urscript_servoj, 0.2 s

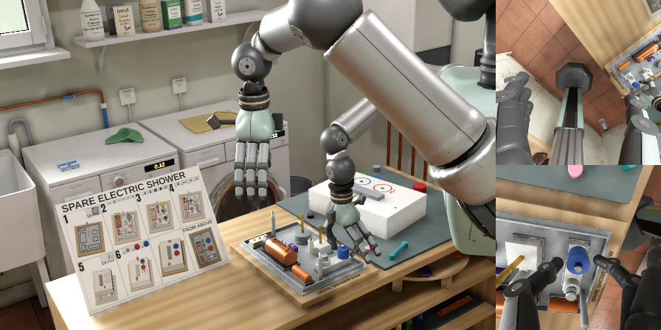R joints 74 76 -106 121 -65 -17 -18, 343 -371 74, -3 1 -100, -86 50 3, 41, tips 0 -31 145, 23 95 136, 0 29 147, -23 94 136. L joints 138 3 -117 94 -63 46 -89, 484 -28 438, 0 0 -100, 0 -100 0, 126, tips 0 76 145, 23 -74 147, 0 -74 147, -23 -74 147. Torso joints 910. Base. Camera 232 1002 903, 24 -89 -38, -97 -23 -6
servoj([1.2998, 1.3204, -1.8442, 2.1078, -1.1407, -0.2979, -0.3165]) # right
rq_move(171) # right
set_thumb([0.000, -0.031, 0.145]) # right
set_index([0.023, 0.095, 0.136]) # right
set_middle([0.000, 0.029, 0.147]) # right
set_ring([-0.023, 0.094, 0.136]) # right
servoj([2.4062, 0.0548, -2.0354, 1.6459, -1.0946, 0.8008, -1.5533]) # left
rq_move(0) # left
set_thumb([0.000, 0.076, 0.145]) # left
set_index([0.023, -0.074, 0.147]) # left
set_middle([0.000, -0.074, 0.147]) # left
set_ring([-0.023, -0.074, 0.147]) # left
set_torso([0.910])
set_base([0.000, 0.000, 0.0000])

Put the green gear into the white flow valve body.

servoj([1.3116, 1.3281, -1.8349, 2.1220, -1.1608, -0.2902, -0.3063]) # right
rq_move(170) # right
set_index([0.023, 0.102, 0.130]) # right
set_ring([-0.023, 0.101, 0.130]) # right
set_base([0.000, 0.000, 0.0001])
